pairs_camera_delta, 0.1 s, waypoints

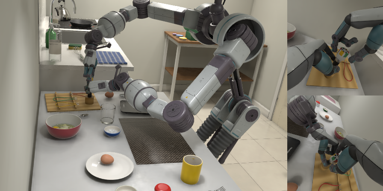R -310 -95 1886, -10 92 37, -12 36 -93, 29, tips 22 24 153, 22 92 155, 9 54 93. L -315 -32 1904, -50 22 84, 84 -11 53, 8, tips 23 -37 153, 25 -74 155, 9 -56 78. Base. Camera 808, 11 -92 -37

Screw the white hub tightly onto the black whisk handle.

R: position x=+0 y=+1 z=+0 rotation rx=+3.4 ry=-27.5 rz=-11.2 grip=-1 thumb thumb_x=+0 thumb_y=+0 thumb_z=+0 index index_x=+1 index_y=+1 index_z=+0 middle middle_x=+0 middle_y=+0 middle_z=+0 | L: position x=+1 y=+0 z=+0 rotation rx=-0.1 ry=-0.2 rz=-0.3 grip=-8 thumb thumb_x=+3 thumb_y=-16 thumb_z=-5 index index_x=+1 index_y=+15 index_z=-5 middle middle_x=+0 middle_y=+0 middle_z=+0 | base forward=+0 left=+0 turn_left=+0.0
